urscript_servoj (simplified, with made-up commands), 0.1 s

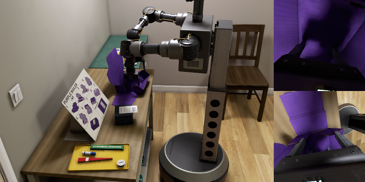R joints 96 18 -117 97 -66 9 76, 490 -157 93, -11 -1 -99, -99 -4 11, 99. L joints 86 -4 -119 77 -53 3 86, 502 -32 16, 1 -14 -99, 100 4 0, 89. Torso joints 744. Base. Camera -66 1679 1015, 26 -82 -50, -96 -27 -5
right: servoj([1.6729, 0.3139, -2.0413, 1.6928, -1.1528, 0.1541, 1.3183])
right: rq_move(25)
left: servoj([1.5012, -0.0772, -2.0837, 1.3509, -0.9221, 0.0528, 1.5035])
left: rq_move(48)
set_torso([0.744])
set_base([0.000, 0.000, 0.0000])

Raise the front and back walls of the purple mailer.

right: servoj([1.6680, 0.3140, -2.0480, 1.6794, -1.1286, 0.0762, 1.3083])
right: rq_move(66)
left: servoj([1.4716, -0.0855, -2.1009, 1.3180, -0.9004, 0.0448, 1.4835])
set_torso([0.742])
set_base([0.000, 0.000, 0.0006])
